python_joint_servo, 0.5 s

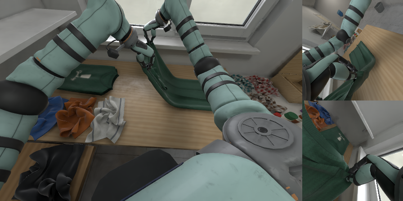R joints 70 46 -13 67 98 -104 -1, 649 -294 1123, 18 -10 -98, 68 74 5, 0, tips 12 31 104, 18 39 105, 3 40 106. L joints 94 10 -46 70 117 -91 -9, 446 -184 1123, 15 -8 -99, 31 95 -3, 0, tips 13 -35 105, 18 -46 105, 3 -43 106. Torso joints 266. Base. Head -26 49. Camera 116 -36 1384, 51 -29 -81, -43 -90 4
right.servo_j([1.215, 0.805, -0.223, 1.168, 1.708, -1.819, -0.013])
right.gripper.move(0.000)
right.move_thumb(0.012, 0.031, 0.104)
right.move_index(0.018, 0.039, 0.105)
right.move_middle(0.003, 0.040, 0.106)
left.servo_j([1.636, 0.176, -0.810, 1.222, 2.044, -1.588, -0.161])
left.gripper.move(0.000)
left.move_thumb(0.013, -0.035, 0.105)
left.move_index(0.018, -0.046, 0.105)
left.move_middle(0.003, -0.043, 0.106)
torso.move(0.266)
base.move(0.000, 0.000, 0.000)
head.move(-0.450, 0.848)

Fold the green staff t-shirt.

right.servo_j([1.236, 0.809, -0.224, 1.160, 1.720, -1.833, -0.014])
right.move_thumb(0.018, 0.069, 0.081)
right.move_index(0.014, 0.015, 0.088)
right.move_middle(0.005, 0.025, 0.097)
left.servo_j([1.654, 0.181, -0.801, 1.216, 2.061, -1.599, -0.155])
left.move_thumb(0.018, -0.077, 0.080)
left.move_index(0.016, -0.023, 0.092)
left.move_middle(0.004, -0.028, 0.097)
